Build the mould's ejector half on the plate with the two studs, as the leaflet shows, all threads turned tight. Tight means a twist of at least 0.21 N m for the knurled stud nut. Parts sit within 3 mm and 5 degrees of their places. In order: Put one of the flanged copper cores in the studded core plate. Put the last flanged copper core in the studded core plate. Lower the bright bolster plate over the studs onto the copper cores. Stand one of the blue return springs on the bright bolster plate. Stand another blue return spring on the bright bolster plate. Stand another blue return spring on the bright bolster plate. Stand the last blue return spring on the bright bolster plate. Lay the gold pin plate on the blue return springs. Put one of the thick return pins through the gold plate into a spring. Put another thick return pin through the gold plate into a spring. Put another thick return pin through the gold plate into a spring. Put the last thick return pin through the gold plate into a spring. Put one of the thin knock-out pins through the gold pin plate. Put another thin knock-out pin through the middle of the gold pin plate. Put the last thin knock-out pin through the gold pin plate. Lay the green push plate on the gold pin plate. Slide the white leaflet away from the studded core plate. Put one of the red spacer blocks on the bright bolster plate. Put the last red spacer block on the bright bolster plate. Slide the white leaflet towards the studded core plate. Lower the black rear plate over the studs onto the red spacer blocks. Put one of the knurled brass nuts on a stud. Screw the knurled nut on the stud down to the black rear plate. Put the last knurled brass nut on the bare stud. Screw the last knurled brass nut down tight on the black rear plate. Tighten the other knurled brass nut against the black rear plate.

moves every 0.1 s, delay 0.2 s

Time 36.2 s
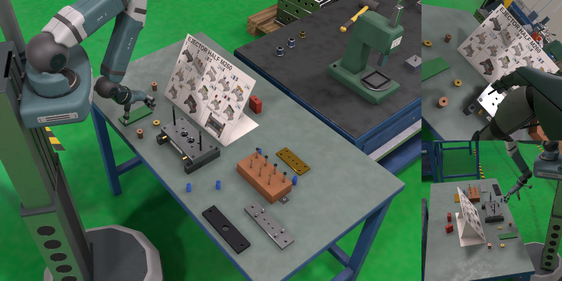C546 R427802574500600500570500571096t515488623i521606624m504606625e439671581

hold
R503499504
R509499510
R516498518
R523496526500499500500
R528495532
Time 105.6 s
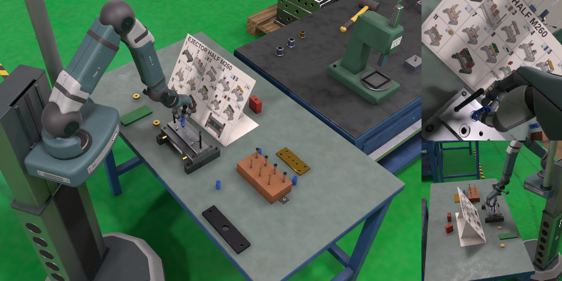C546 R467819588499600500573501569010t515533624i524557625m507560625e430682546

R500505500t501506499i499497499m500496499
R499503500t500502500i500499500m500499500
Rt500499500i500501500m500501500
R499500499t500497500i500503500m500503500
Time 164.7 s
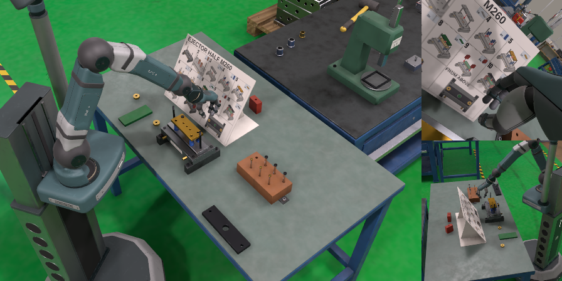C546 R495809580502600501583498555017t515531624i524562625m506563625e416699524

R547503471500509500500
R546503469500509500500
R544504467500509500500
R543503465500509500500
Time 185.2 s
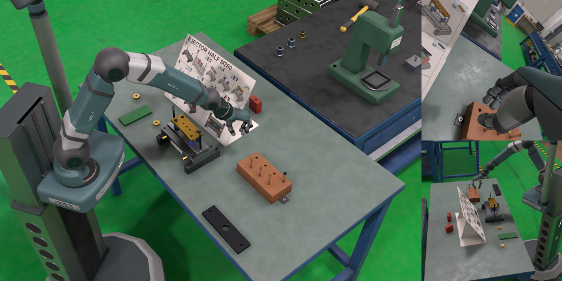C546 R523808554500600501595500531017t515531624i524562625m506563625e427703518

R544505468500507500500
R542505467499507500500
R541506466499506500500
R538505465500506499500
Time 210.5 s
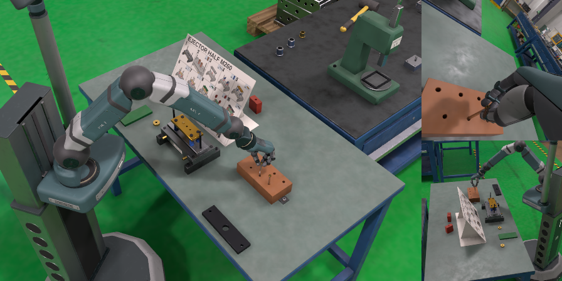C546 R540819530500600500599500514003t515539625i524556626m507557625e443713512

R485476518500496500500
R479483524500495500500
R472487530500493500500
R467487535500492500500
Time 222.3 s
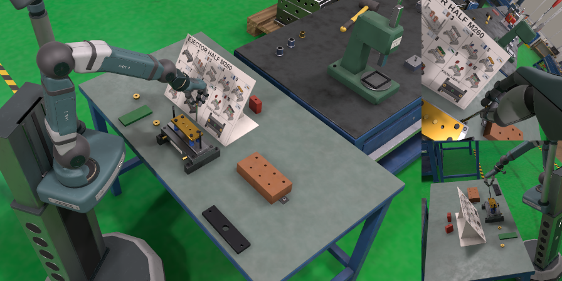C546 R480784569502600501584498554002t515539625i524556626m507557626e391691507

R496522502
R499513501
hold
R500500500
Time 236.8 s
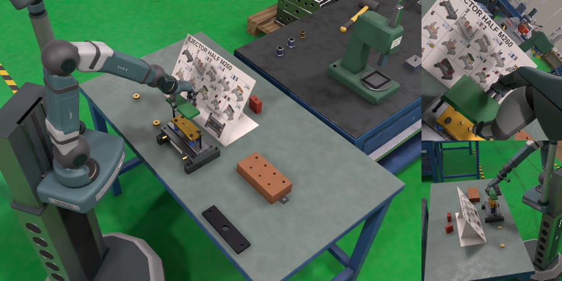C546 R470797578501600502578498563050t516515624i524579626m506579625e396691512

R501523497
R500511499
hold
hold
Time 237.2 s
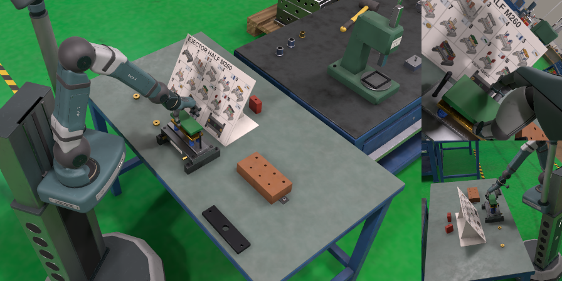C546 R472812575501600501579498561050t516515624i524579626m506579625e404694518

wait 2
R500499499
R501501499
R501504500
R500505500
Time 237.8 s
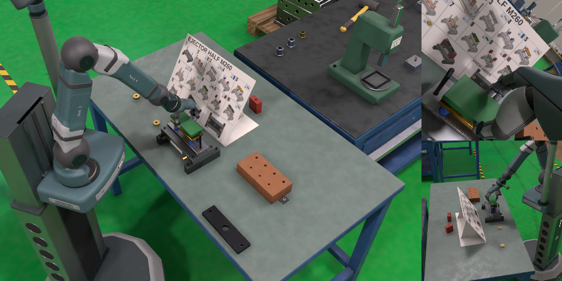C546 R472813575501600501579498561050t516515624i524579626m506579625e405694519

R499503500
hold
hold
R500500499t502525495i498487498m500488497
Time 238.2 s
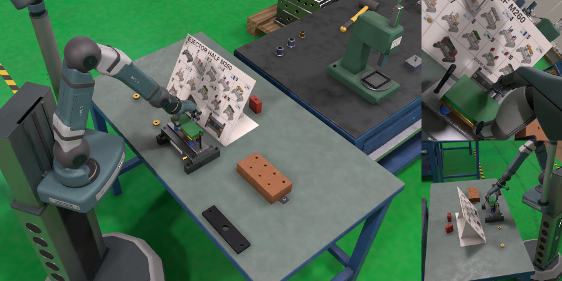C546 R472815575501600501579498561050t516515624i524579626m506579625e407695520

R500501499t500509499i499496499m500496499
Rt500499500i500501500m500501500
Rt500497500i501503500m500503500
Rt500495500i501505500m500505500
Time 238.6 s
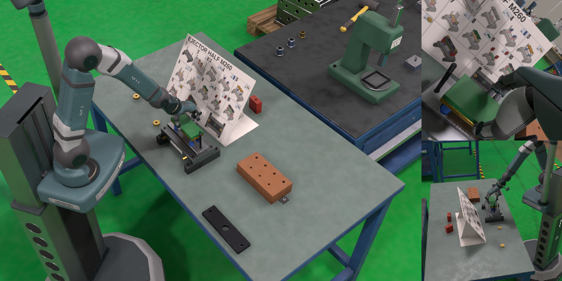C546 R472816575501600501579498561052t516514625i523580625m506580625e407695520

Rt500492500i500508500m500508500
Rt499495500i500504500m500504500
R500499500t499498500m500501500
R500490500t500501500i500499500
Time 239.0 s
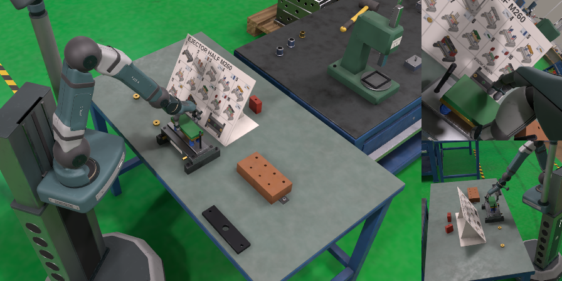C546 R472816575501600501579498561065t516507625i524587626m506587625e407695520

R500479500t500501500
R504471497499501500500
R510468493499503501500t500505500i500495500m500494500
R519472487499506502500t500511500i500489500m500488500
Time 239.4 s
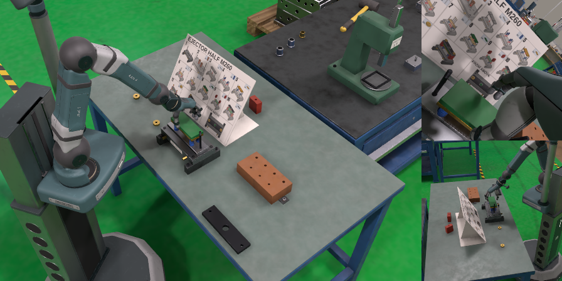C546 R472810575501600501579498561065t515507625i524587626m506587626e404694518

R528477481499508502500t500511500i500489500m500489500
R534480474499510503500t500503500i500495500m500495500
R538480469498511503500t500503500i500497500m500498500
R538480465498512503500t500500499m500499500
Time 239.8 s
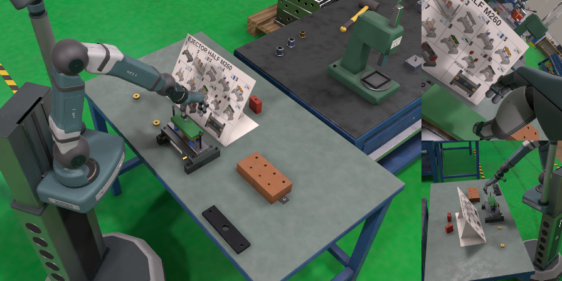C546 R481799569499600500585501553044t515517625i524576626m506576626e400692513

R538479462499512503500t500507499i499495499m500496499
R536479460499512503500t500502500i500498500m500498500
R534480459499512503500i500501500m500501500
R532480457499511503500m500502500
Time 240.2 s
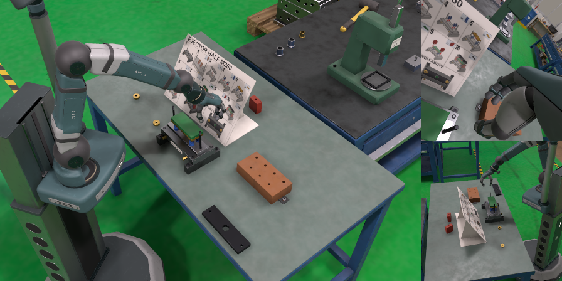C546 R496791556494600499592506538038t515520624i524573625m506573625e403693512

R531480456499511502500i500501500
R529481454499511502500
R527481453499511503500
R525481453499511503500
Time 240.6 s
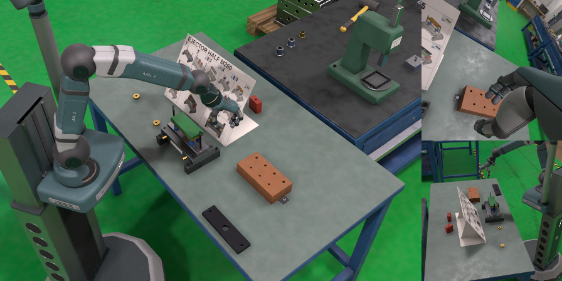C546 R509782539489599499597511522040t515519624i524574625m506575625e407693509

R523481452500511503500
R521481450500511503500
R519481449500511503500
R517481449500511502500
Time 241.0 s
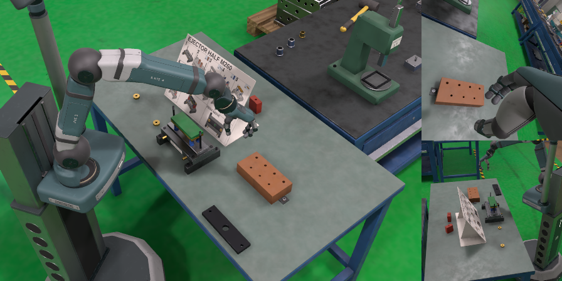C546 R518775521484599501599516507040t515519624i524574625m506575625e413695507

R515482449500510502500
R512482448500510503500
R510482447500510503500
R508483448500510503500
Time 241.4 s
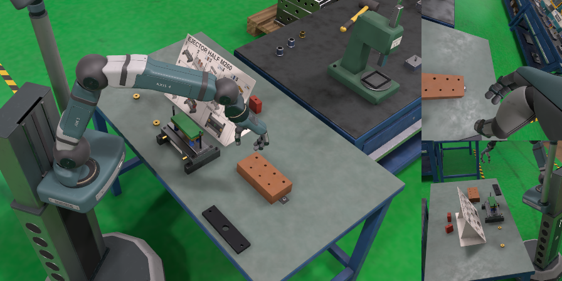C546 R525767501481598504598519492040t515519624i524574625m506575625e418697502

R507484450500510502500
R505489457500508502500
R502496466500506502500
R500507478500504501500
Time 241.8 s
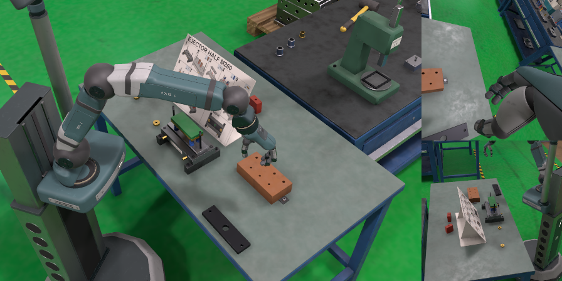C546 R529760481478597507595523478040t515519624i524574625m506575625e424700497

R500514487
R500511494500501500500
R500505498
hold
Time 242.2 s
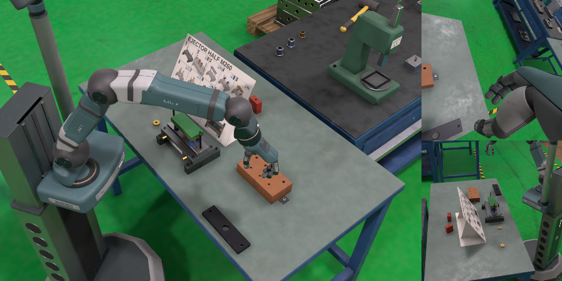C546 R529763473477597509593525473040t515519624i524574625m506575625e427702493

hold
B500500501
B501500509
B504500524
R500500501 B507500541
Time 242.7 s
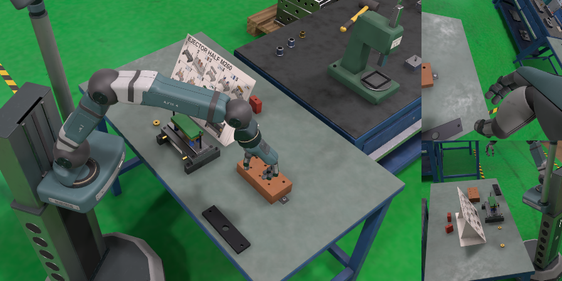C546 R529764472477597509593525473040t515519624i524574625m506575625e427702493

R501500502 B509500554
B510501564
B511501571
R500500501 B511501571
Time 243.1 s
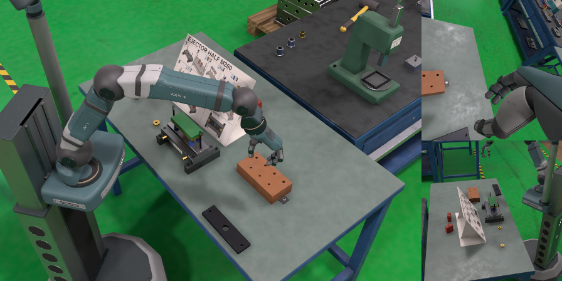C546 R534764489476597506595525483040t515519624i524574625m506575625e431702499

B511501566
B509501558
B507500545
R499500499 B504500530
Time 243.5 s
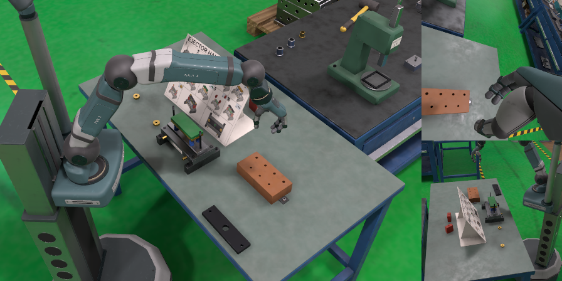C546 R539764521475597501597525503040t515519624i524574625m506575625e436702510

B502500515
R500500499 B502500511
R500499499 B504500519
B508500535
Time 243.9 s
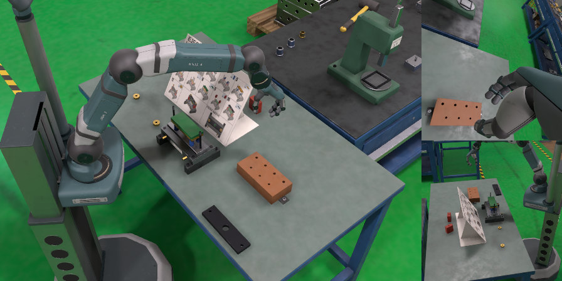C546 R539764536475597499596525512040t515519624i524574625m506575625e438702515

R501500501 B511501548
R500500502 B514501559
B516501566
B517501572
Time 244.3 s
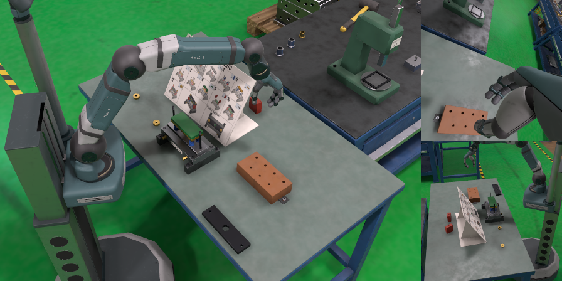C546 R539763551475597497595525520040t515519624i524574625m506575625e440702521

B518501576
B518502577
B518502575
B517501569
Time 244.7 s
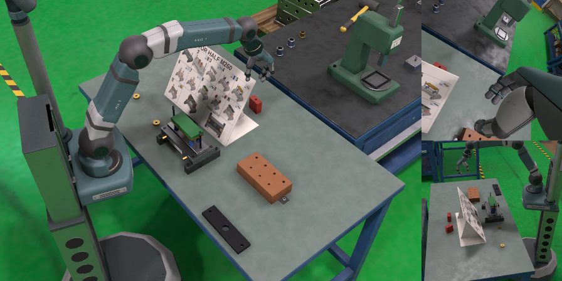C546 R534763584476597492589525539040t515519624i524574625m506575625e442702534

R500500500 B515501561
B512501552
B509501541
B506501527
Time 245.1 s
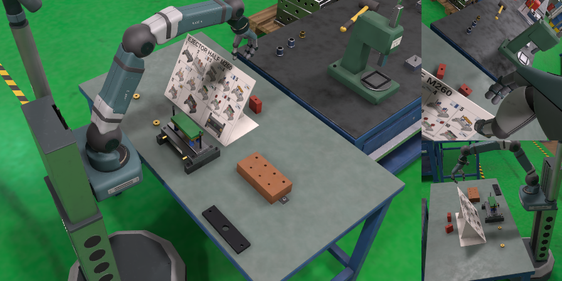C546 R522763614479597487579525556040t515519624i524574625m506575625e443702547

R501500499 B502501513
R501500498
hold
hold
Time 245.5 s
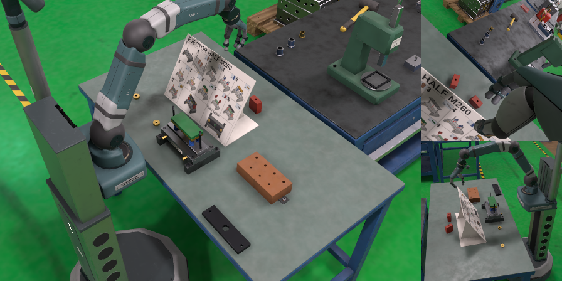C546 R516764626480597485574525563040t515519624i524574625m506575625e442702553

hold
hold
hold
R500510500 B500500500
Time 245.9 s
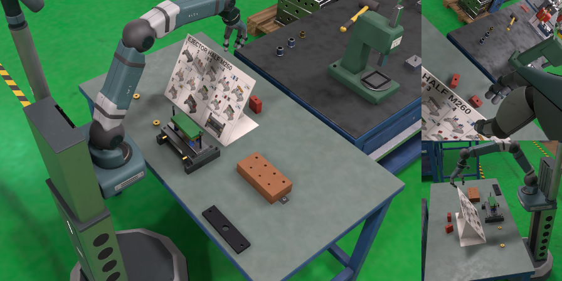C546 R516764626480597485574525563040t515519624i524574625m506575625e442702552

R500520500
R501529500
R501533500
R501535499
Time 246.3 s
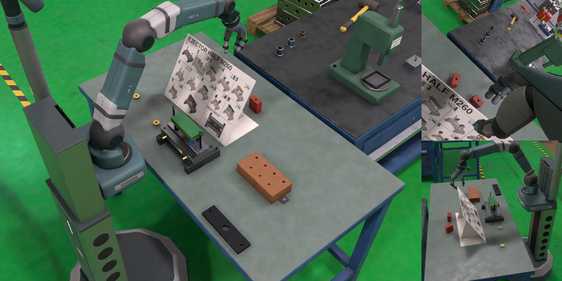C546 R515767626480597485574525563040t515519624i524574625m506575625e442702552

R500533499
R500526499
R500519500
R500510500
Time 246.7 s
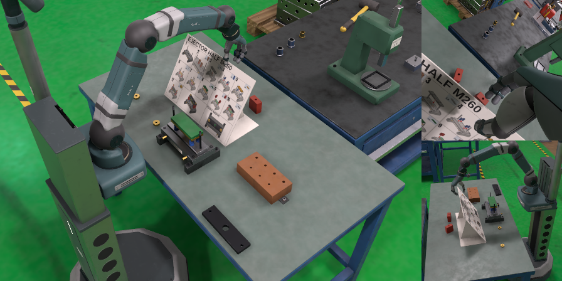C546 R516781626480597485574525563040t515519624i524574625m506575625e444703554

R500504500
hold
Rt500505500i500495500m500495500
hold
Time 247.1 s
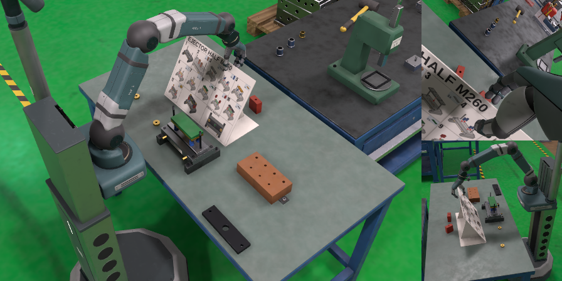C546 R516786626480597485574525563040t515519624i524574625m506575625e445704555

Rt500505500i500495500m500495500
Rt500504500i500495500m500495500
Rt500504500i500495500m500495500
Rt500504500i500495500m500495500
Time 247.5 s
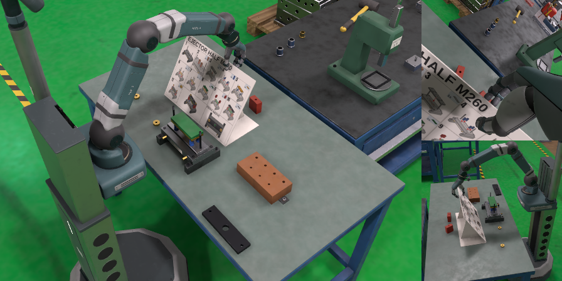C546 R516786626480597485574525563030t515524624i524569625m506569625e445704555

Rt500505500i500495500m500495500
Rt500505500i500495500m500495500
Rt499504500i500494500m500495500
Rt499505500i500494500m500495500
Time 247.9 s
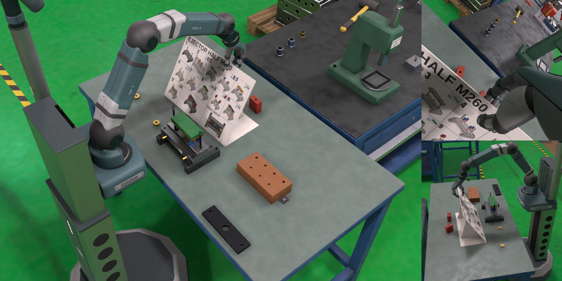C546 R516786626480597485574525563018t516530625i524562626m506563625e445704555

Rt500505500i500498500m500495500
Rt500505500m500495500
Rt500505500i500501500m500495500
Rt500505500m500500499
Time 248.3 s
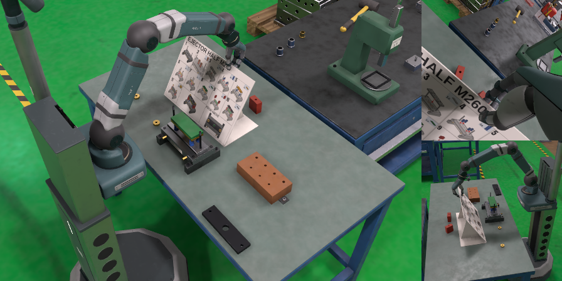C546 R516786626480597485574525563007t515535625i524558626m506557626e445704555

Rt500505500
Rt500502499i499497499m500497499
Rt500505498i499495499m500494499
Rt501508496i499494498m500493498
Rt501510496
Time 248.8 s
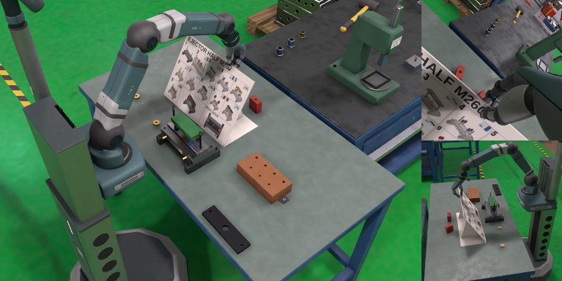C546 R516786626480597485574525563002t515540625i524558626m506556625e445704555

R499499500m499494497
R496499503
R493499508501500500500
R488499513501501501500
